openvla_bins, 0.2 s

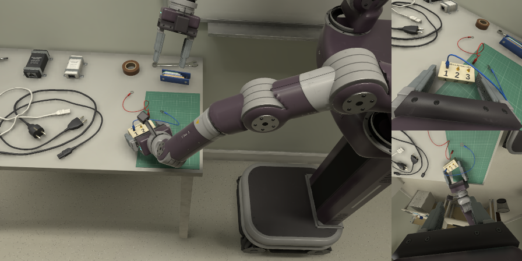R -69 -185 822, -27 90 36, 93 15 33, 60. L -162 3 975, -46 -24 85, 84 -42 34, 94. Camera 834, 5 -57 -82

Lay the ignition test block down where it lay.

128 128 128 128 128 128 163 140 137 112 128 128 128 255
